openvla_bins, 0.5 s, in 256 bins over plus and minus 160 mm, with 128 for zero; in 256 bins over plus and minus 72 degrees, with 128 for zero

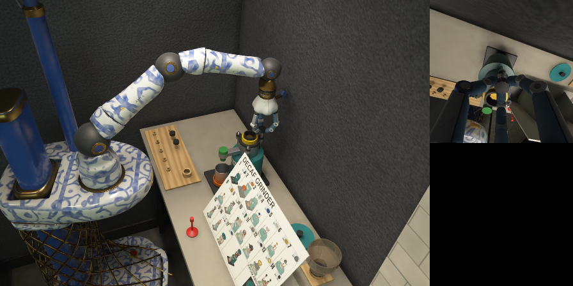R 176 -55 1417, -2 75 67, 15 66 -73, 20, tips 0 -17 146, 16 10 146, -16 9 146. Base. Camera 1957, 2 -74 -67

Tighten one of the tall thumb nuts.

127 130 129 128 128 129 10 128 128 128 128 127 128 128 128 127 128 128 128
